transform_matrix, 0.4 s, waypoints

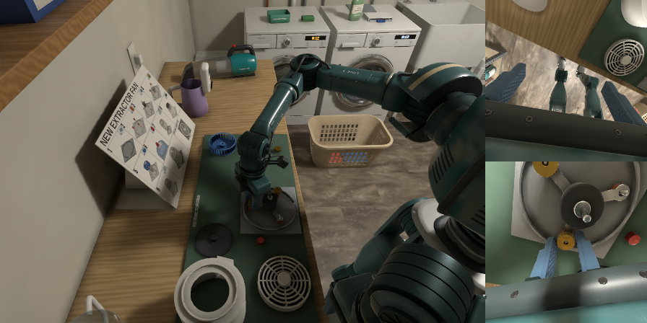R 463 -263 53, 1 0 -100, -27 96 0, 29. L 449 172 262, 0 0 -100, 0 -100 0, 110. Base. Camera 605 225 709, -17 -69 -70, -97 25 -2
right matrix: -0.963 -0.268 0.005 0.463 -0.268 0.963 0.004 -0.263 -0.006 0.002 -1.000 0.053; gripper: 0.029
left matrix: 1.000 0.002 0.001 0.449 0.002 -1.000 0.000 0.172 0.001 0.000 -1.000 0.262; gripper: 0.110
base: 0.000 0.000 0.000

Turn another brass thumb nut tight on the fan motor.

right matrix: -0.844 -0.536 0.005 0.462 -0.536 0.844 0.005 -0.263 -0.007 0.002 -1.000 0.053; gripper: 0.019
left matrix: 1.000 0.002 0.001 0.449 0.002 -1.000 0.000 0.172 0.001 0.000 -1.000 0.261
